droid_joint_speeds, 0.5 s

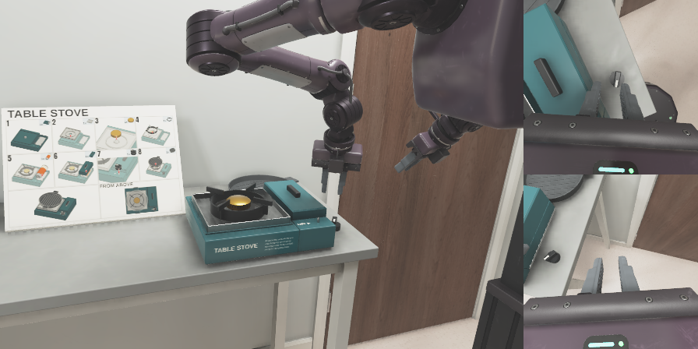R joints 41 64 -87 133 -9 -57 -97, 397 -114 157, 61 20 -77, 32 -95 0, 22. L joints 68 41 -98 115 -61 -37 -55, 404 83 114, 28 -14 -95, -49 -87 -2, 27. Torso joints 821. Base. Camera -448 586 476, 89 -33 -33, -34 -94 4

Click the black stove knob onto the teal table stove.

[0.00, 0.00, 0.00, 0.00, 0.00, 0.00, 0.00, 0.80, 0.00, -0.09, 0.00, -0.10, -0.05, 0.13, -0.10, 0.75, 0.000, 0.000, 0.000, 0.000]
